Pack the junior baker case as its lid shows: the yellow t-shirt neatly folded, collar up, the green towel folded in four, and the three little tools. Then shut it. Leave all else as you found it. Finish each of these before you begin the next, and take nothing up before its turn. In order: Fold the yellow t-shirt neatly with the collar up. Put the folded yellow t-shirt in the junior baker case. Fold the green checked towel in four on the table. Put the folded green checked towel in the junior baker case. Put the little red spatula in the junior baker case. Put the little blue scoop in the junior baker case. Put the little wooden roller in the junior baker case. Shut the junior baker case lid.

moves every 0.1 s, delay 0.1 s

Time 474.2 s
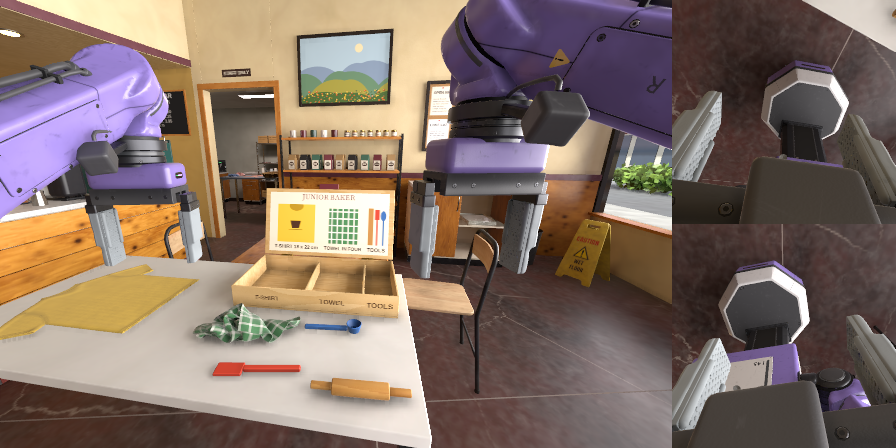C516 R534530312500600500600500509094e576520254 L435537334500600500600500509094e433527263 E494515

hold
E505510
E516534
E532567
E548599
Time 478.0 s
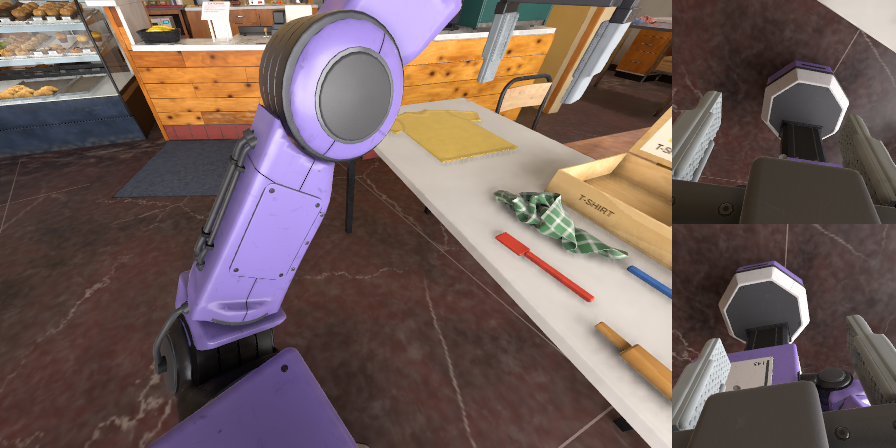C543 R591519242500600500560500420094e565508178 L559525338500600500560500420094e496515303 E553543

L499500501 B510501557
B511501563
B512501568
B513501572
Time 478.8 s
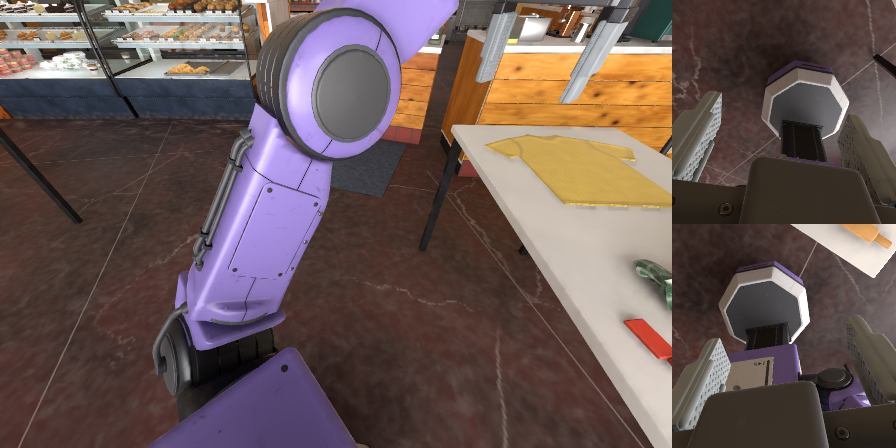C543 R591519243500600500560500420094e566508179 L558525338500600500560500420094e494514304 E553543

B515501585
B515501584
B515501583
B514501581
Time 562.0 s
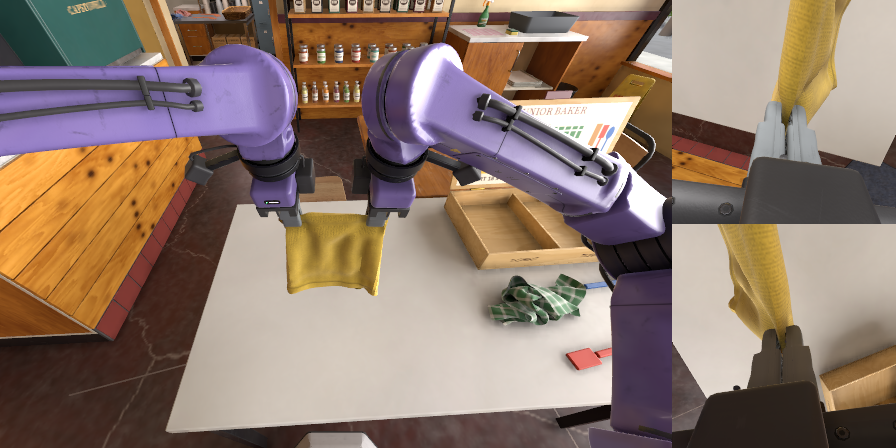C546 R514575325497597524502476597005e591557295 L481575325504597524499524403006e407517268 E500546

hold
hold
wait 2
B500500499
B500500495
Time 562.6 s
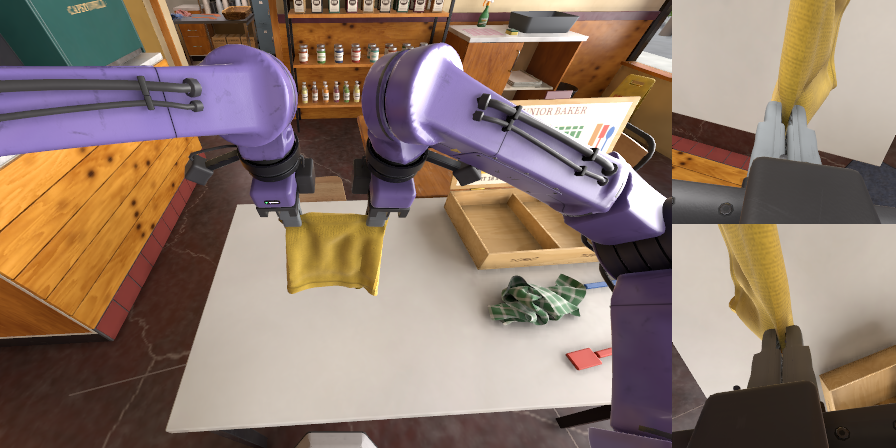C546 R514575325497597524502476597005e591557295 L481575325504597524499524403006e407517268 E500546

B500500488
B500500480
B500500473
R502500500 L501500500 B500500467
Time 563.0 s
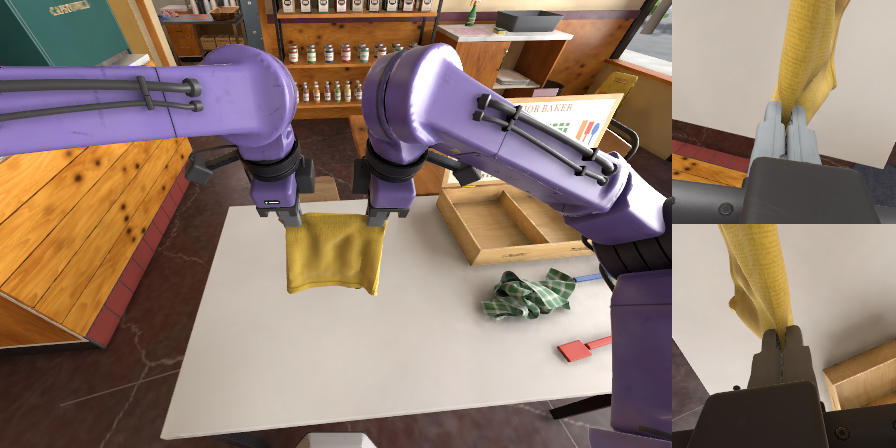C546 R515575325497597524502476597005e591557295 L481575325504597524499524403006e407517268 E500546

L501500500 B500500461
B500500454
B500500448
B500500442
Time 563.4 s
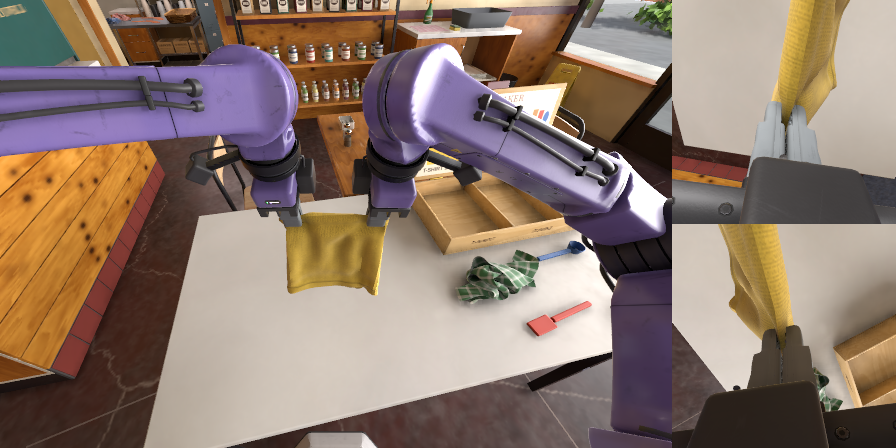C546 R515576325497597524501476597005e591557295 L481576325504597524499524403006e408517268 E500546

L501500500 B500500437
B500500433
R501500499 B500500429
B500500425
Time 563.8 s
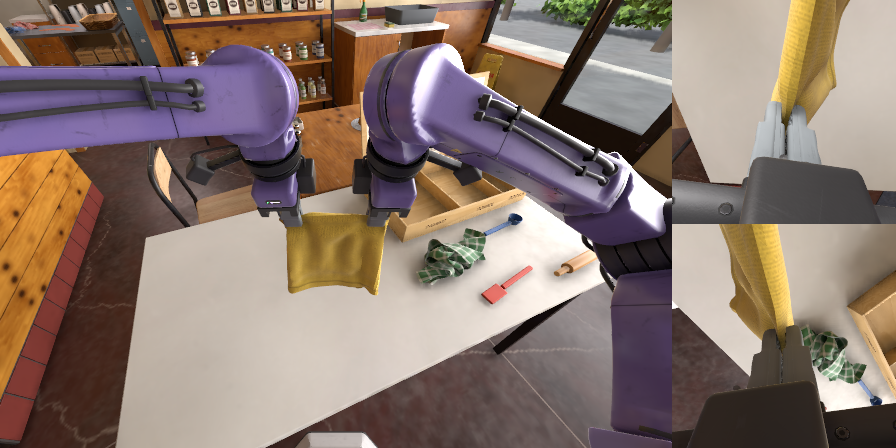C546 R515576324497597524501476597005e591557295 L481576325504597524500524403006e408517268 E500546

R501499499500501500500 B500500421
R501499500 L501499499 B500500418
B500500416
B500500415
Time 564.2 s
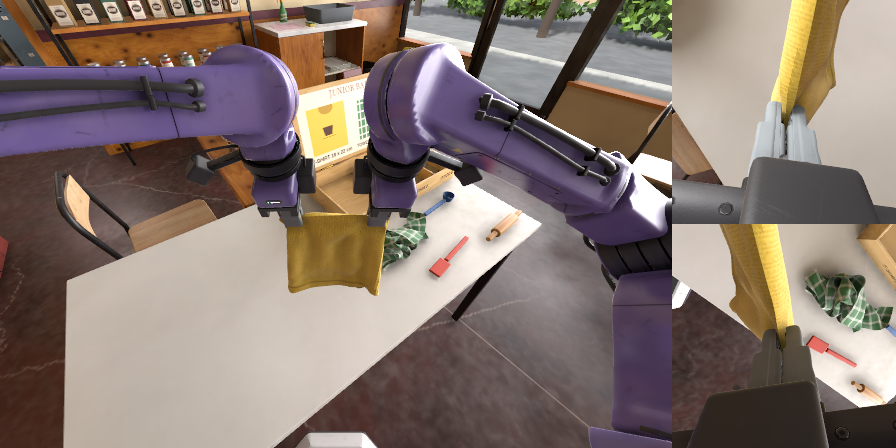C546 R515575324497597524502476597005e591557295 L481576325504597524500524403006e408517268 E500546

L500499500500501500500 B500500414
B500500414
B500500414
L500500499 B500500414
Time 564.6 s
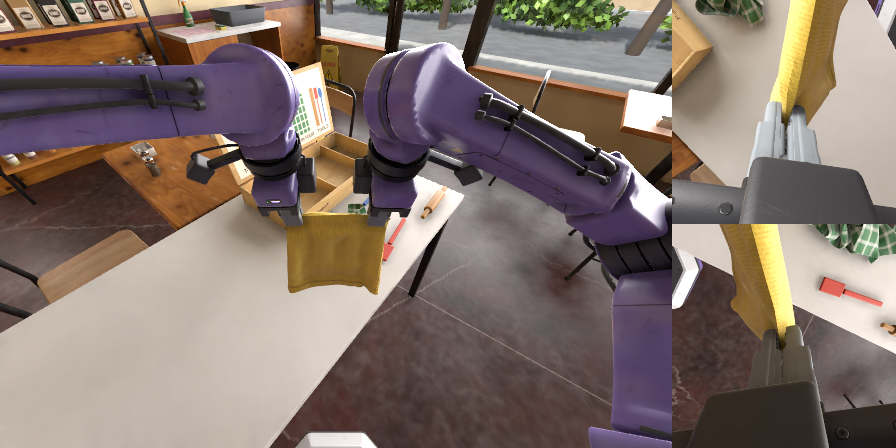C546 R515575325497597524502476597005e591557295 L481575325504597524499524403006e408517268 E500546

B500500415
B500500418
B500500421
B500500424
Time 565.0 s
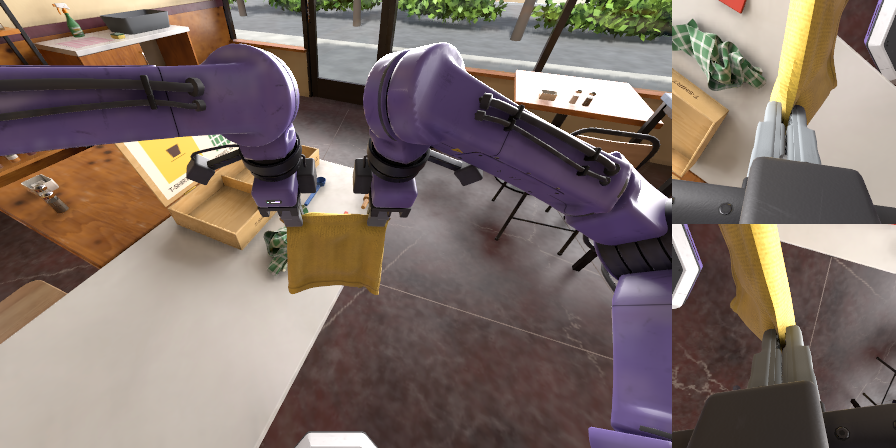C546 R515575325497597524502476597005e591557295 L481576325504597524499524403006e408517268 E500546

B500500428
B500500432
B500500437
B500500442
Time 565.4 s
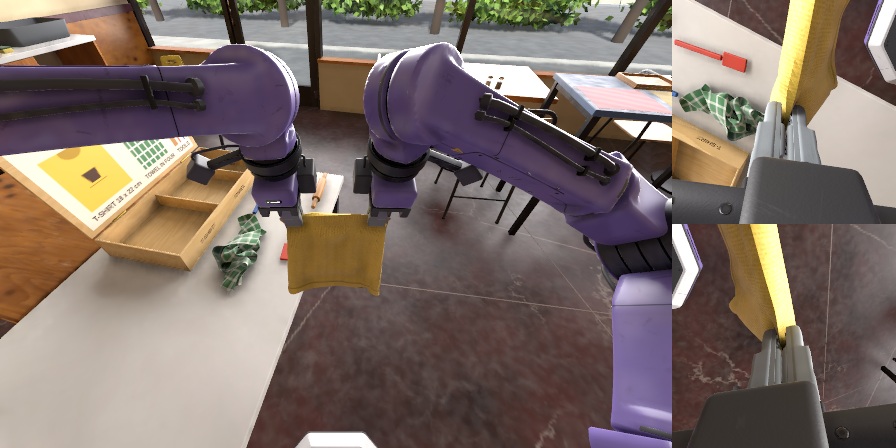C546 R515575325497597524502476597005e591557295 L481576325504597524499524403006e408517268 E500546

B500500447
L499500500 B500500453
R499500500 B500500460
B500500466
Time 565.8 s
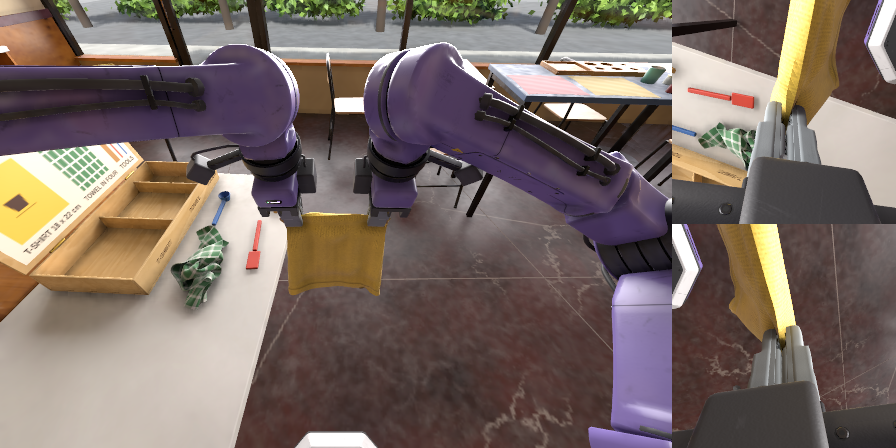C546 R515575325497597524502476597005e591557295 L481576325504597524499524403006e408517268 E500546

L498500499 B500500473
B500500480
R499500499 B500500487
L499499500 B500500493
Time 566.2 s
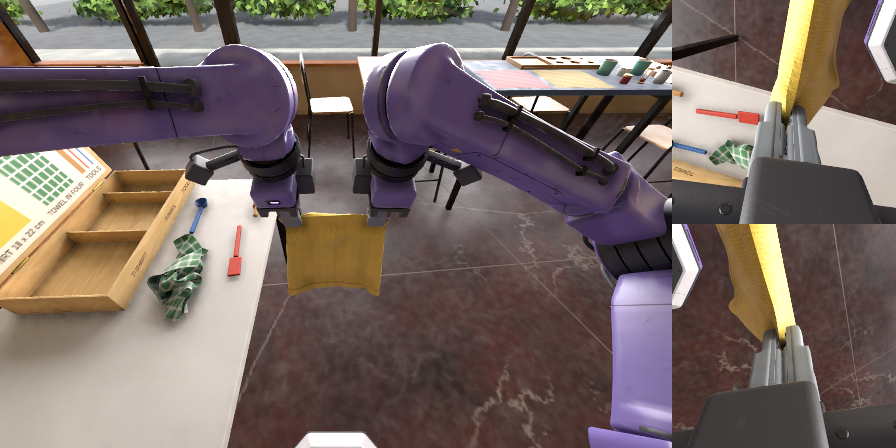C546 R515576325497597524502476597005e591557295 L481576325504597524499524403006e407517268 E500546

B504500498
B513500501
B524500501
L500502504500500500500 B534500501
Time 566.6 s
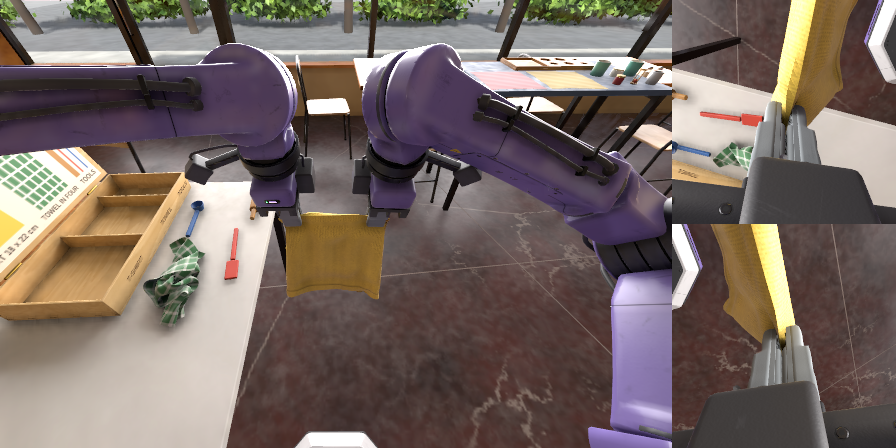C546 R515575325497597525502475597005e591557297 L481575325504597524499524403006e407517269 E500546

R500502505499500500500 B544500501
B552500501
B559500500
B564500500
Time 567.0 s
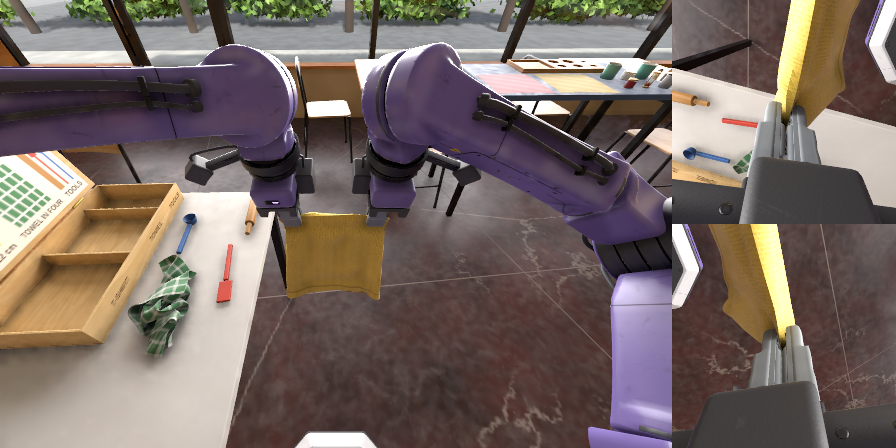C546 R515575325497597524502476597005e591557296 L481575325504597524499524403006e407517268 E500546

B567500500
B568500501
B568500501
B566500501
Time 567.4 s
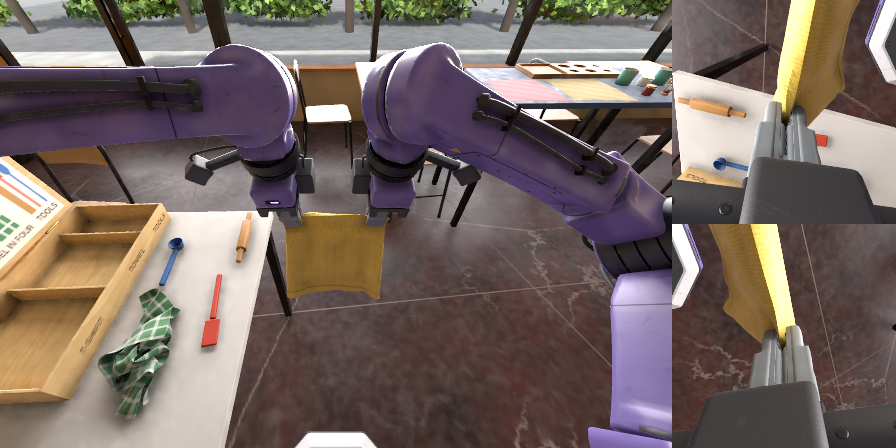C546 R515576325497597524502476597005e591557295 L481576325504597524499524403006e407517268 E500546

B562500500
B556500500
B549500500
B540500500
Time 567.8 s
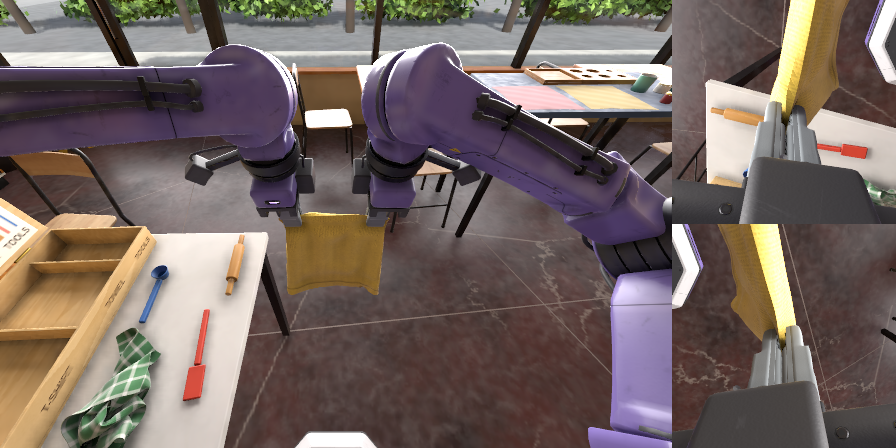C546 R515576324497597524502476597005e591557292 L481576325504597524499524403006e407517264 E500546

B530500500
B519500500
B509500500
B502500503
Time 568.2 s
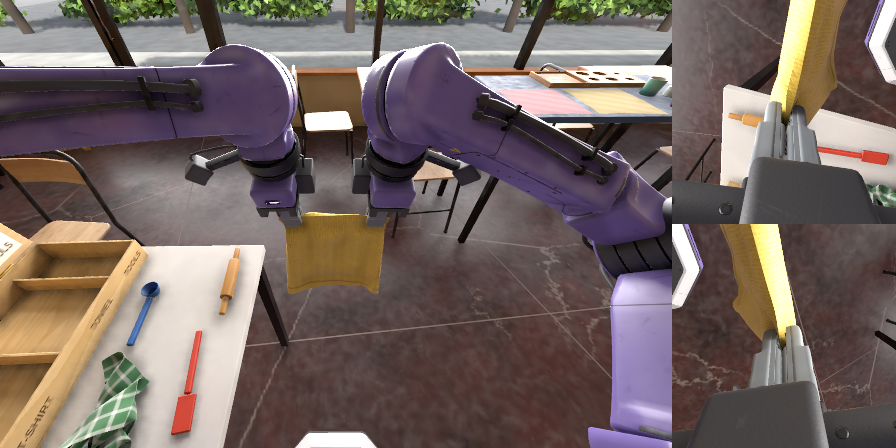C546 R515576324497597524502476597005e591557294 L481576325504597524499524403006e407517267 E500546

B501500509
B503500518
B505500525
L498501502 B506500533
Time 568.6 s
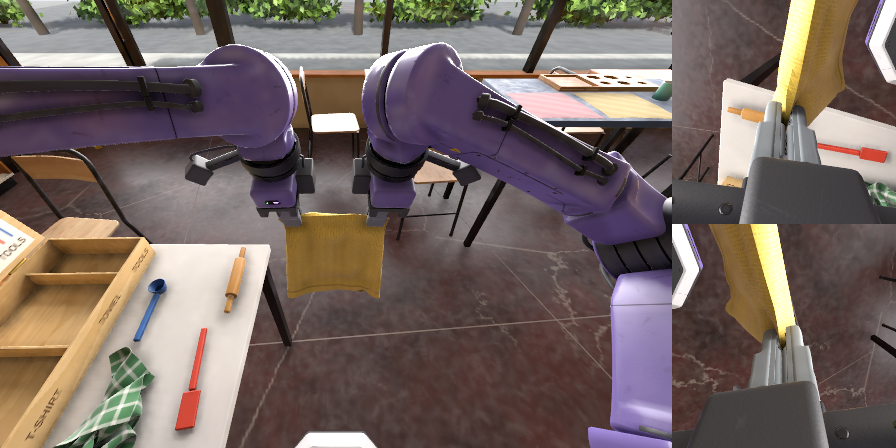C546 R514575325497597524502476597005e591557296 L481575325504597524499524403006e407517268 E500546

R499500501 B508500539
R499499499 B509500546
B511501552
R499500500 L499500500 B512501558
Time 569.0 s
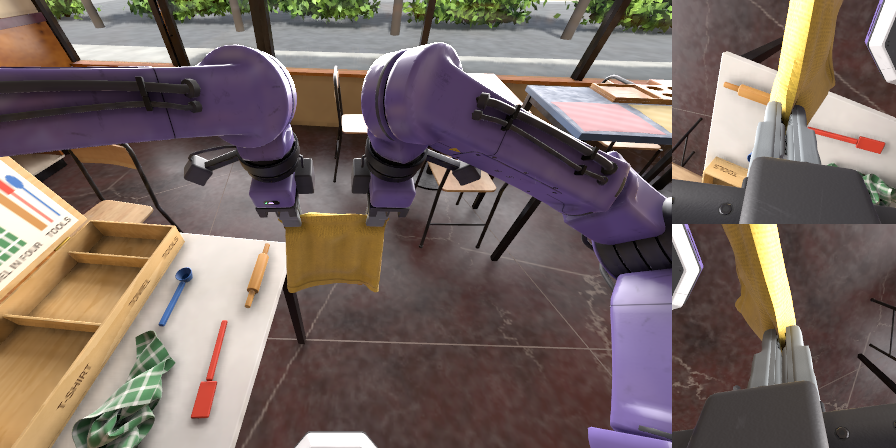C546 R514575325497597524502476597005e591557296 L481575325504597524499524403006e407517268 E500546

B513501563
R499500501500499500500 B514501568
L499499499500499500500 B515501573
B516501576
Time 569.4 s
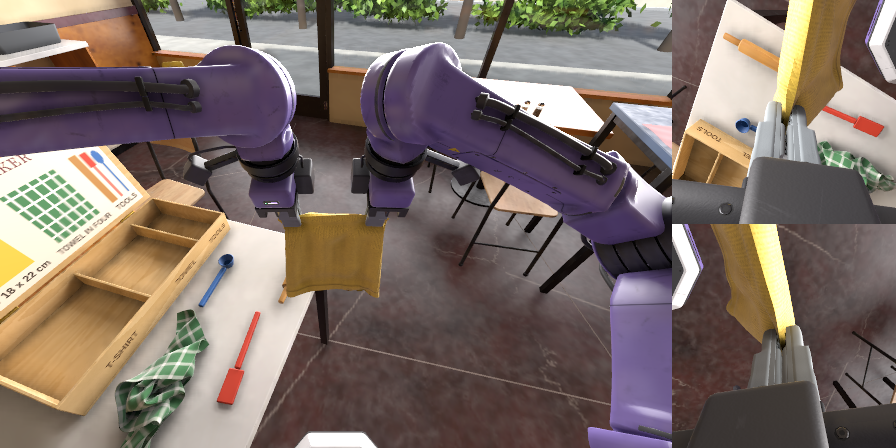C546 R514575325496597524501476597005e591557295 L481575325504597524499524403006e407517268 E500546

R499500499 L499500500 B516501579
B517501582
L499500500 B517502584
B517502585
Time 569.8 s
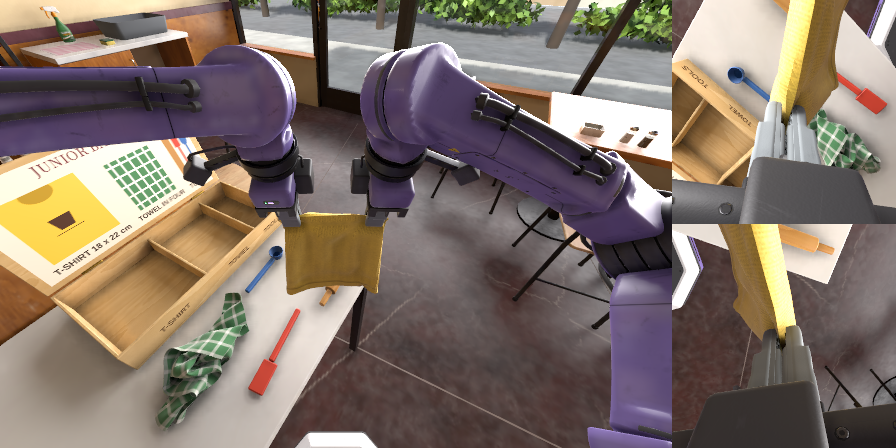C546 R514576325496597524501476597005e591557295 L481576325504597524500524403006e407517267 E500546

B517502585
B518502584
B518502584
B517502583
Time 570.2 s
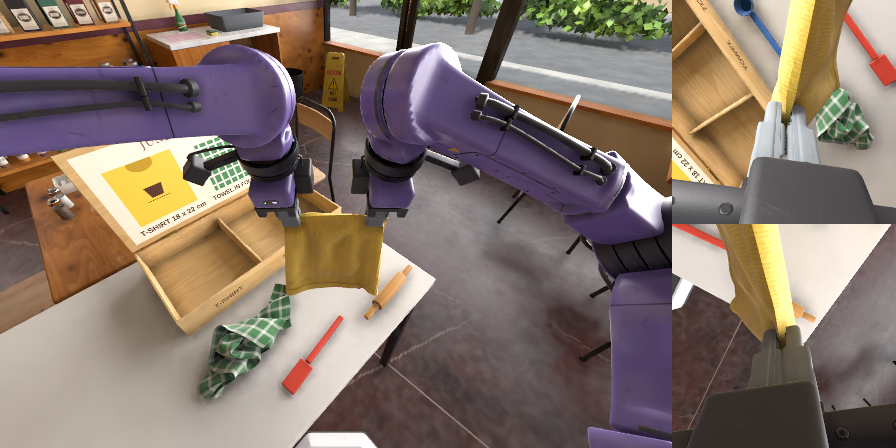C546 R514576325497597524501476597005e593557292 L480575325504597524500524403006e409517269 E500546

B516502581
B516502577
R500499499 B515502574
B514501570
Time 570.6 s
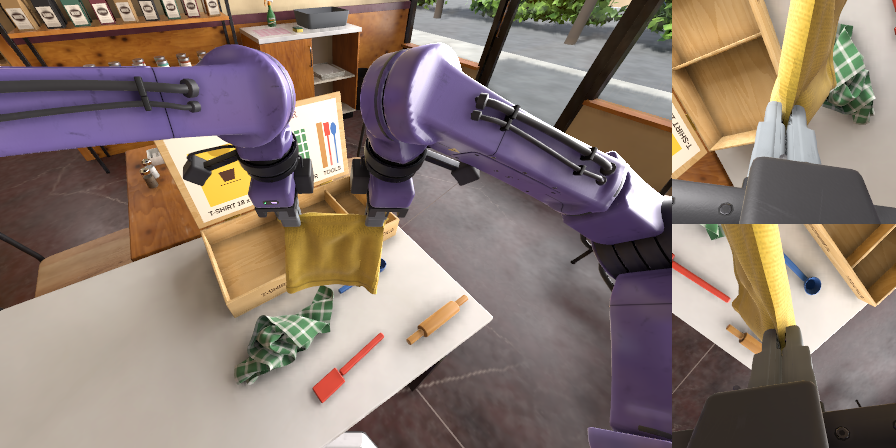C546 R514576325497597524501476597005e591557295 L481575325504597524500524403006e407517267 E500546

B513501565
B513501561
B512501556
B510501550
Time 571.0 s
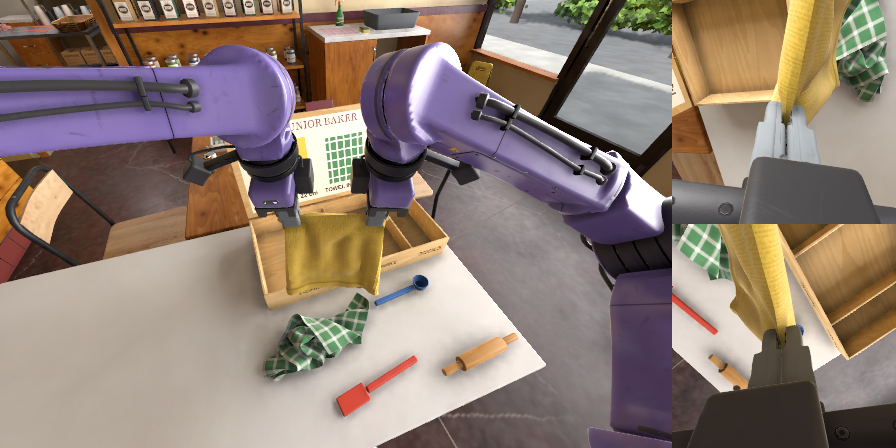C546 R514575325497597524501476597005e591557295 L481575325504597524500524403006e407517267 E500546

B508501543
L501499499 B507501537
B506501530
R502500500 B504501522
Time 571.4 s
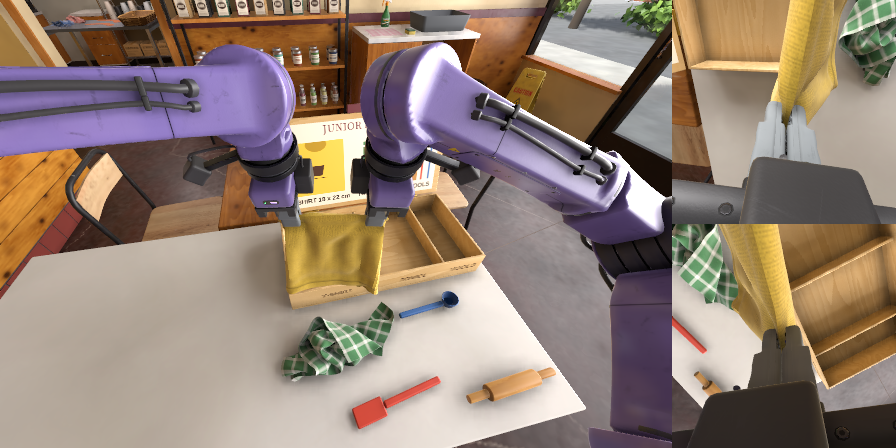C546 R514575325497597524501476597005e592557294 L481575325504597524500524403006e408517268 E500546

R502500500 L501500500 B503501515
L502500499
hold
hold
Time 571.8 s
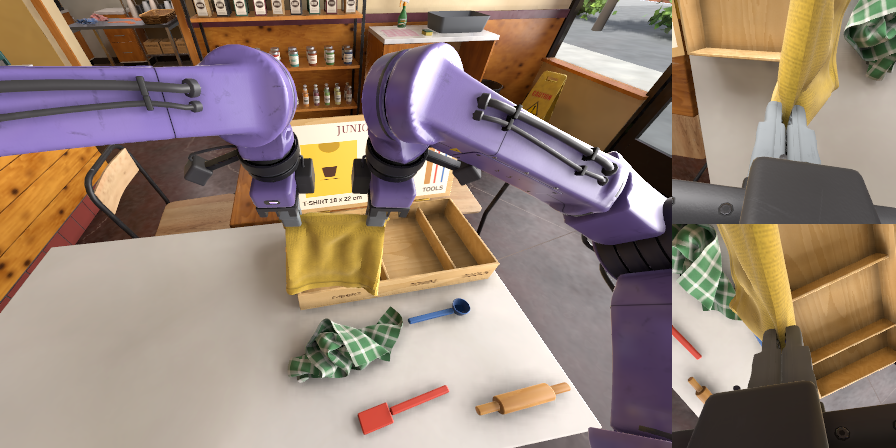C546 R515576325497597524501476597005e591557295 L481576325504597524500524403006e408517268 E500546

hold
hold
B500500500
hold
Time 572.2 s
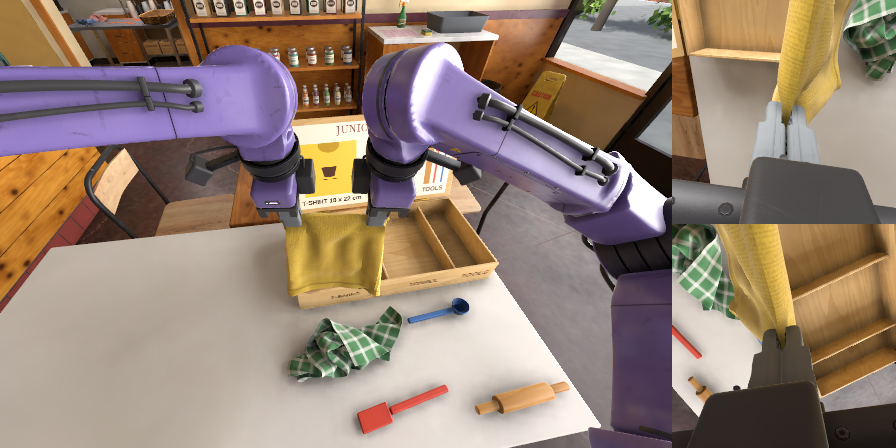C546 R515575325497597524501476597005e591557295 L481576325504597524500524403006e408517268 E500546

hold
hold
hold
hold
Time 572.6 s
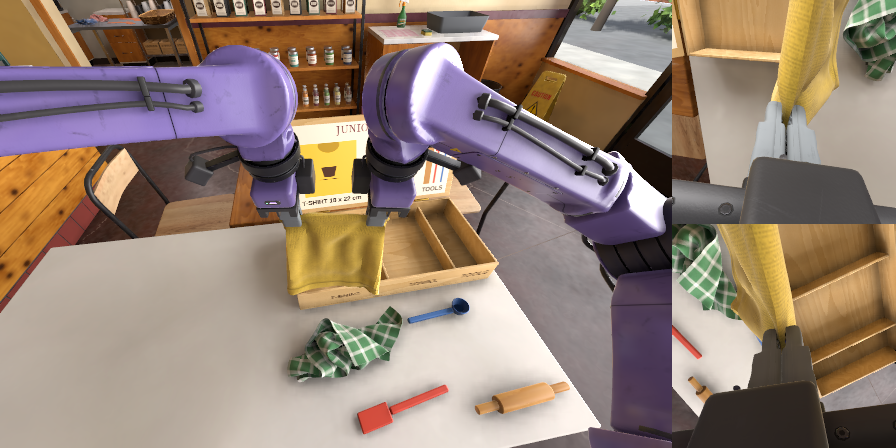C546 R514575325496597524501476597005e591557295 L481576325504597524500524403006e407517268 E500546

R501500505500499500500 L501500504500499500500
R502500511501498500500 L502500508501498500500
R504500519501497500500 L504500514501497500500
R504500524501497500500 L504500519502496500500
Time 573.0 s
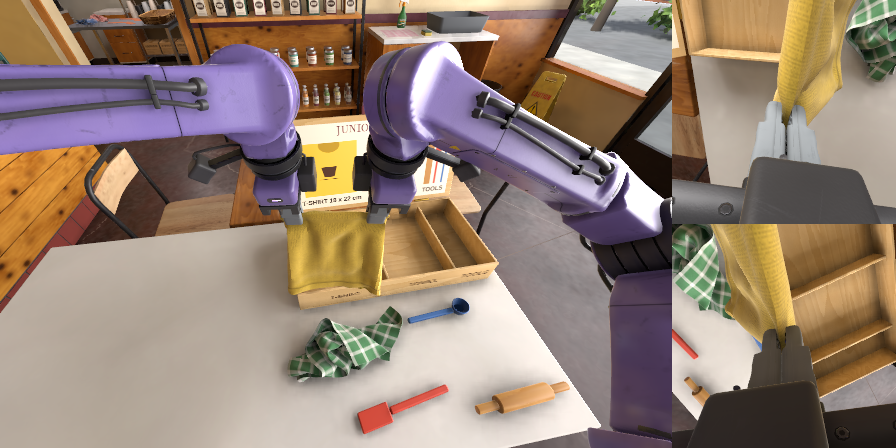C546 R515576328496597525499475597005e591558296 L482576327503597525501525403006e409517269 E500546

R505500529502496500500e498504502 L505500523502496500500
R504500531502495500500e497507503 L504499525502495500500
R504500532503495500500e494510505 L504499526502495500500
R503500532503495500500 L503499526502495500500
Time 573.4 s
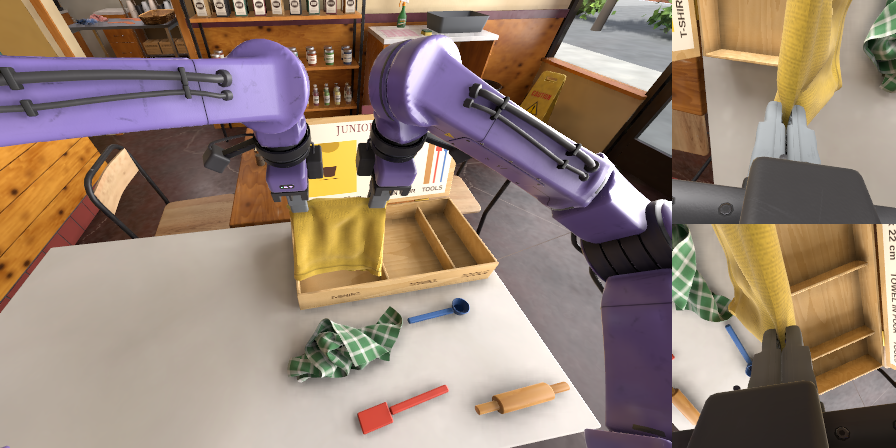C546 R517576339495596526494474596005e589560297 L483575336502596527507526404006e414517272 E500546

R503500532503496500500 L502500527502495500500
R501500532502495500500e492505504 L501500527502495500500
R500499532502495500500 L500500528503495500500
R499499532503495500500 L499499528503495500500
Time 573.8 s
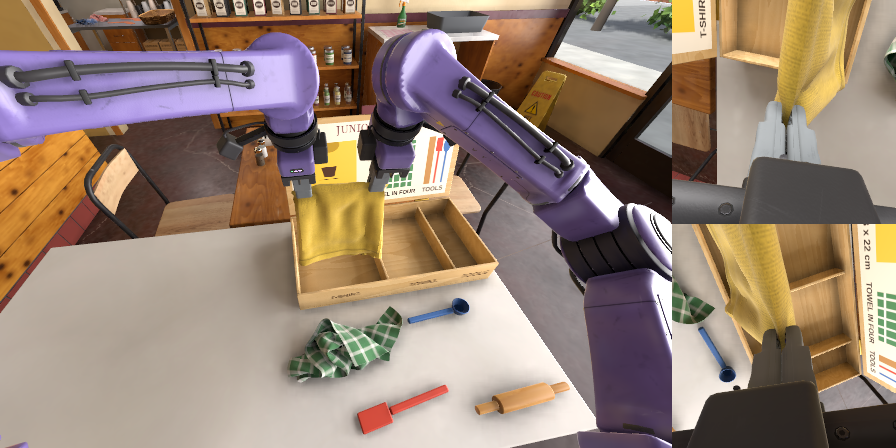C546 R517576349493596527490472595005e587563299 L484576344500596528512528405006e418518275 E500546

R498499532503496500500 L497500528503496500500
R496500532503496500500 L497500528503497500500e509509513
R495501533504498501500 L496501530503498500500e507511514
R494502533504499501500 L495502531503498501500
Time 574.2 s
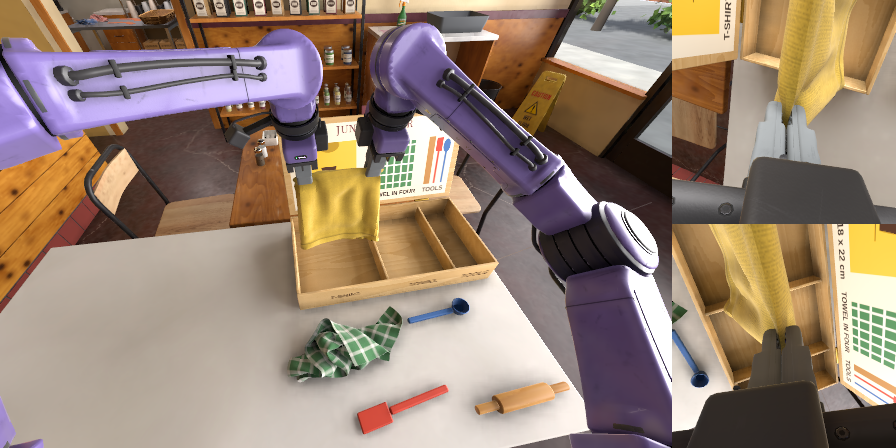C546 R516575362491595530484469594005e579565302 L483575356498595532516531406006e423521281 E500546

R494504533504500501500e479509506 L494504533503499501500
R494505533504500500500e476508506 L494506533504500501500
R494507532504500500500e476509505 L493507533504500500500
R494508532504500500500 L493508532504500500500
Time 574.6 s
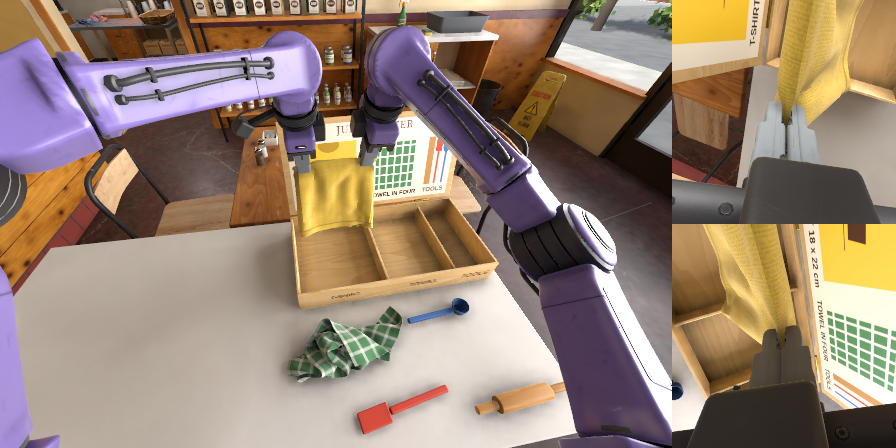C546 R514577374491594533485466593005e571568304 L481578368497594535516535408006e426526286 E500546

R494509530504500501500 L494509531504500500500
R494510529505500501500 L495511529504500500500
R495514526505500501500 L495514527504499501500
R496517525505500500500 L496517525504499501500
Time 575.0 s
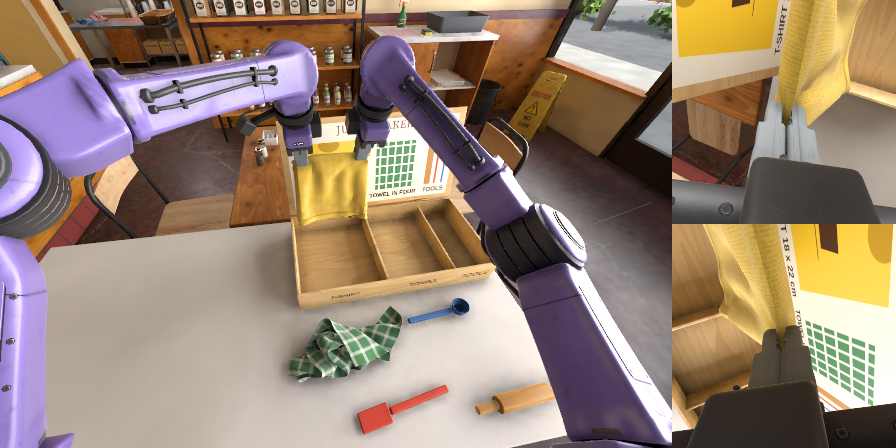C546 R512581384490592537485462591005e564568305 L479581379497592538516538409006e430530291 E500546

R496522522504500500500 L496522522504500501500
R496524520503500501500e491510501 L497525519503500500500
R497525516e491514501 L497526516
R498524513e493511501 L497524513
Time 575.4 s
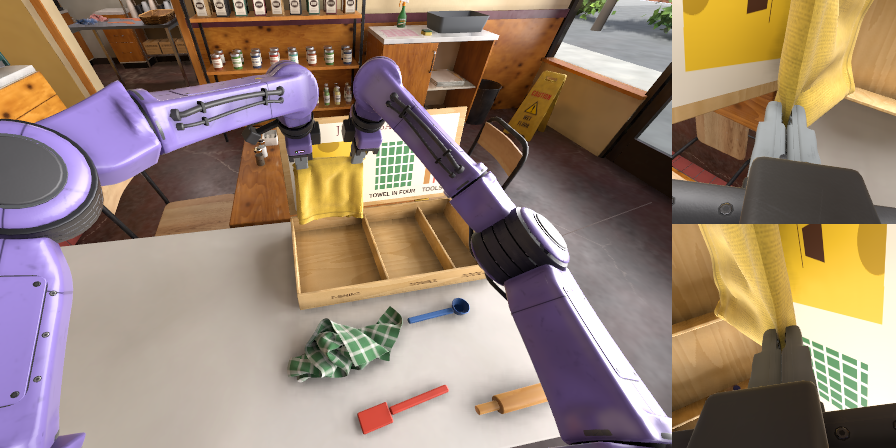C546 R511590392490591540485459590005e560571305 L478590386496591541516541410006e432535295 E500546

R498520510 L498520509501500500500
R499516507 L499516506
R499509503501500500500 L499509503
hold
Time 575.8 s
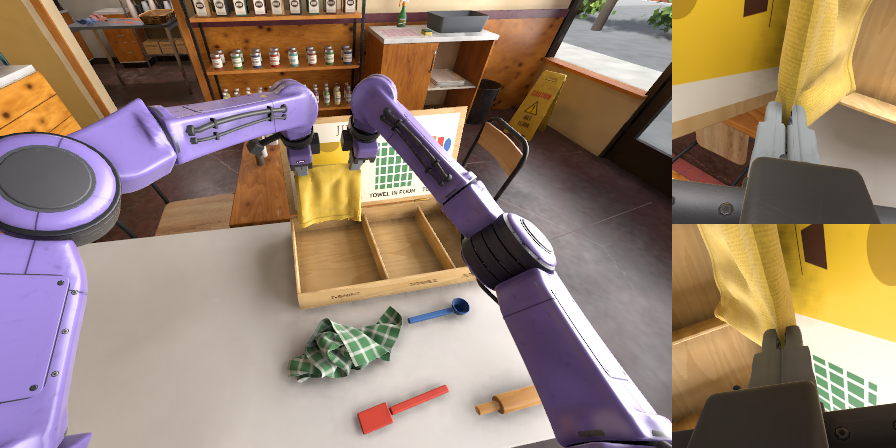C546 R511596395489591540485458590005e559573305 L478596389496591542516542411006e433539296 E500546

R500500500 L500500500
hold
hold
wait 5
R500503500 L499503501e499497502
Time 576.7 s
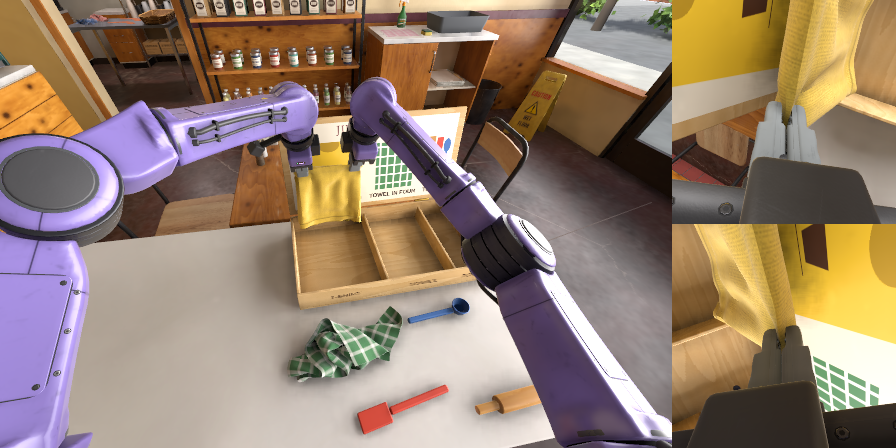C546 R511596395489591541485458590005e559573305 L478596389496591542516542411006e433539297 E500546

R500508501 L499508501
R500513501 L499514501
R500518501 L500518500
R501520499 L500519499
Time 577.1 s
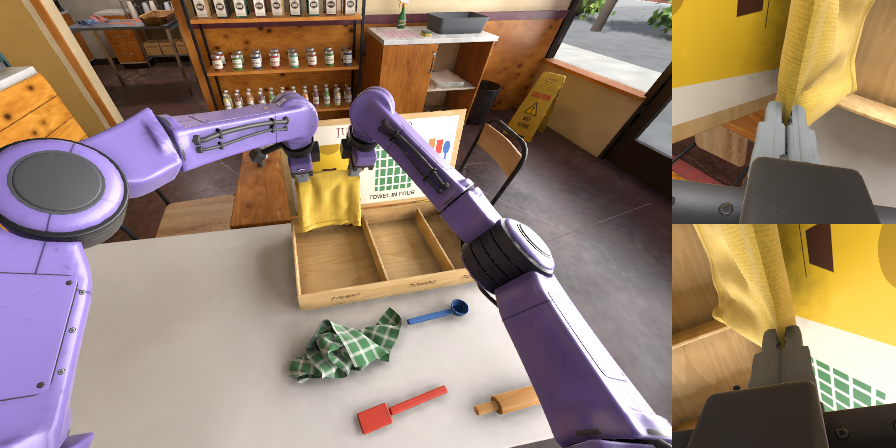C546 R511602395489591541485458590005e560576305 L477602389496591542516542411006e432541298 E500546

R501521496 L501520497
R501521493 L501521493
R502521490e512518499 L502521490
R502520489 L502520488
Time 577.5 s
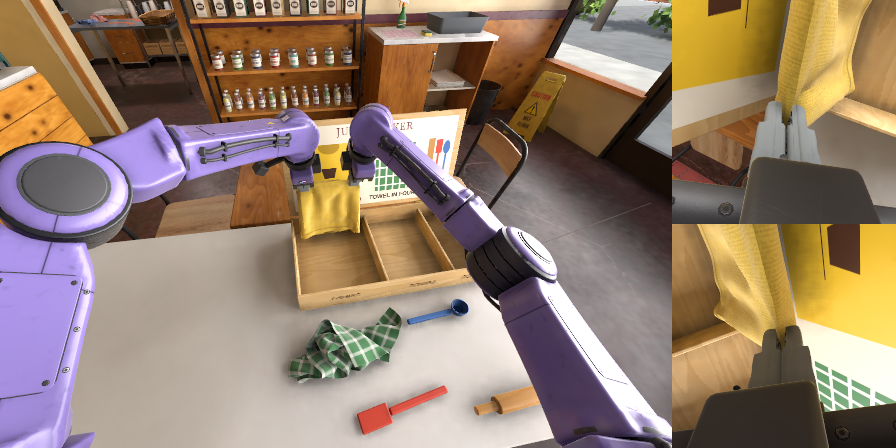C546 R511610393489591541485458589005e564581305 L478610387496591542516542411006e432541298 E500546

R502519488499500500500 L502519488
R502518487 L502517487499500500500
R503516487 L502516487
R503513489499500499500 L502513489499500499500
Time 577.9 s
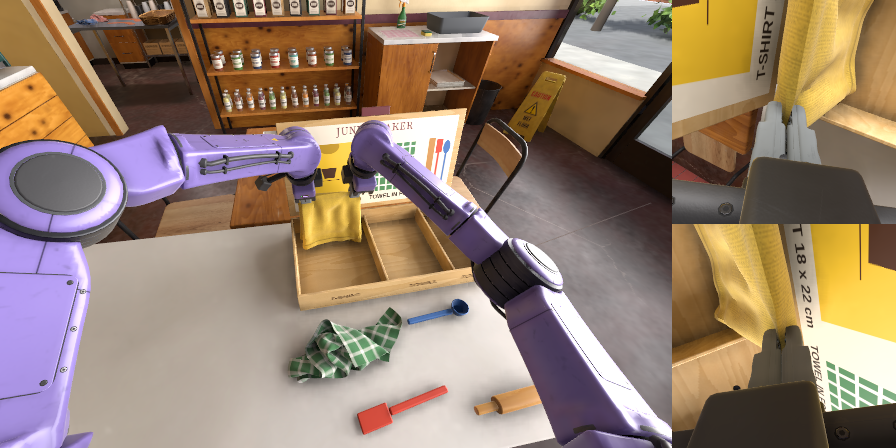C546 R512616389490591540486458590005e569586303 L479616383496591542516542410006e431540297 E500546

R502509491 L501509491
R501506494 L501505494
hold
hold
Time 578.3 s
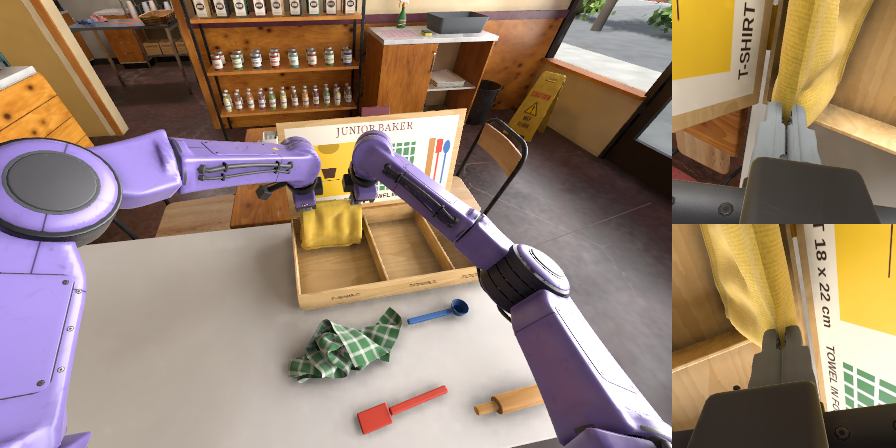C546 R512619386490591540485459590005e571588303 L479619381497591541516541410006e430540297 E500546

L500500500
hold
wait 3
R501502497 L500501497499499500500
R501504493499500500500e503507498 L501504493
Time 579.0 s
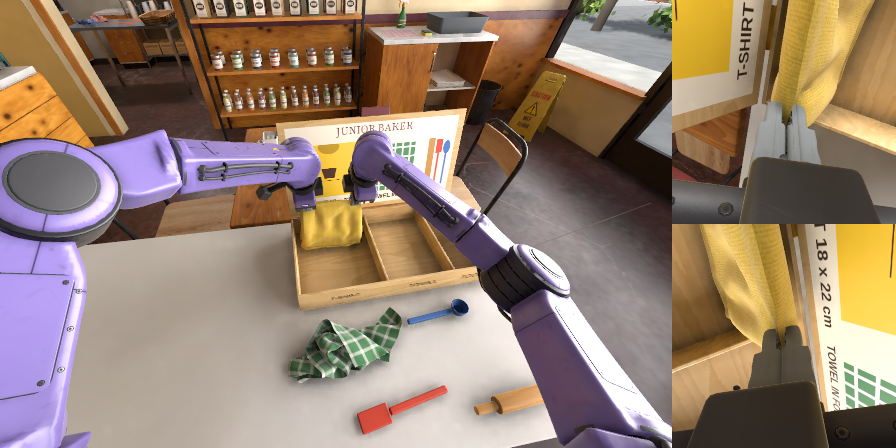C546 R512619386490591540485459590005e572588303 L479619380497591541516541410006e430540297 E500546

R502507488 L502507488498500500500
R503509485498500500500 L503509485e496498499
R504511483498500500500 L503510483498500500500
R504512482497500499500 L503512481498500500500
